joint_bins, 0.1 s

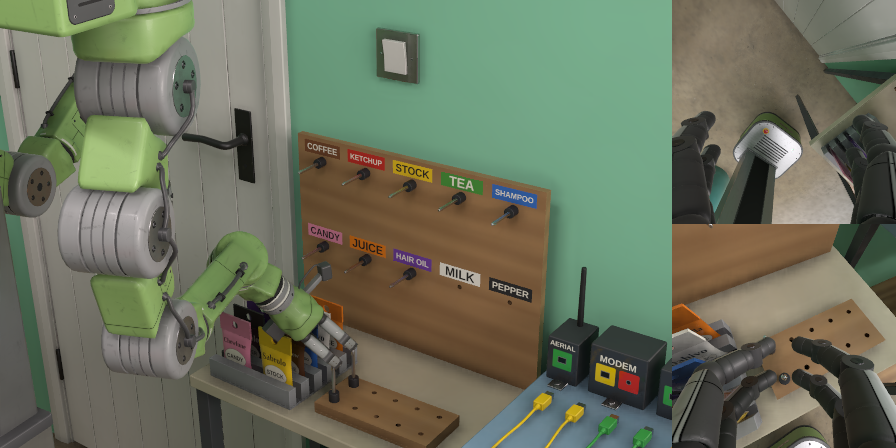R joints -18 -33 38 83 127 74 -54, 473 -198 117, 56 -32 -77, -50 -87 0, 15, tips 18 -15 147, 18 15 146, -18 15 147, -18 -16 147. L joints 10 2 45 71 106 164 -136, 515 274 266, 0 0 -100, 63 -78 0, 126, tips 18 74 147, 18 -74 147, -18 -74 147, -18 74 147. Torso joints 796. Base. Camera -792 -1027 1011, 76 50 -41, 54 -84 -3

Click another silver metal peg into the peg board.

128 132 122 122 128 120 135 30 128 128 128 128 128 128 128 128 128 128 128 128 128 128 128 128 128 128 128 255 128 128 128 128 128 128 128 128 128 128 128 128 128 128 128 128
